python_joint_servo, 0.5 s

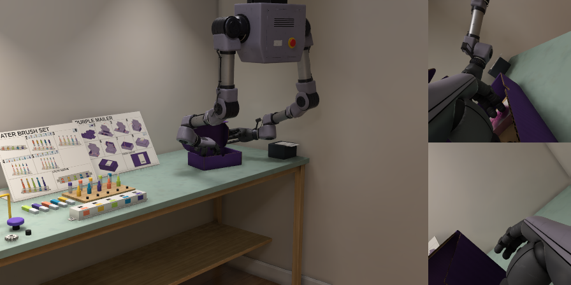R joints -11 7 80 112 -40 -31, 406 -101 134, 25 95 -18, 97 -25 0, 55, tips 14 10 124, 23 80 125, 5 80 125, -14 80 122, -35 81 109. L joints -4 -2 79 62 -79 -120, 333 65 50, 22 -42 -88, 19 91 -38, 45, tips 15 -17 124, 23 -78 125, 5 -78 125, -14 -78 122, -35 -79 110. Torso joints 751. Base. Camera -1883 1851 693, 76 -62 -19, -63 -78 0
right.servo_j([-0.200, 0.127, 1.388, 1.947, -0.701, -0.538])
right.gripper.move(0.055)
right.move_thumb(0.014, 0.010, 0.124)
right.move_index(0.023, 0.080, 0.125)
right.move_middle(0.005, 0.080, 0.125)
right.move_ring(-0.014, 0.080, 0.122)
right.move_little(-0.035, 0.081, 0.109)
left.servo_j([-0.070, -0.027, 1.383, 1.076, -1.382, -2.087])
left.gripper.move(0.045)
left.move_thumb(0.015, -0.017, 0.124)
left.move_index(0.023, -0.078, 0.125)
left.move_middle(0.005, -0.078, 0.125)
left.move_ring(-0.014, -0.078, 0.122)
left.move_little(-0.035, -0.079, 0.110)
torso.move(0.751)
base.move(0.000, 0.000, 0.000)

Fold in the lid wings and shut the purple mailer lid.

right.servo_j([-0.164, 0.082, 1.442, 1.754, -0.770, -0.381])
right.gripper.move(0.030)
right.move_thumb(0.016, 0.028, 0.122)
right.move_index(0.022, 0.072, 0.124)
right.move_middle(0.005, 0.075, 0.124)
right.move_ring(-0.013, 0.073, 0.122)
right.move_little(-0.034, 0.074, 0.109)
left.servo_j([-0.061, -0.020, 1.348, 1.094, -1.377, -2.106])
left.gripper.move(0.063)
left.move_thumb(0.018, 0.000, 0.124)
left.move_index(0.023, -0.077, 0.125)
left.move_middle(0.005, -0.077, 0.125)
left.move_ring(-0.013, -0.078, 0.122)
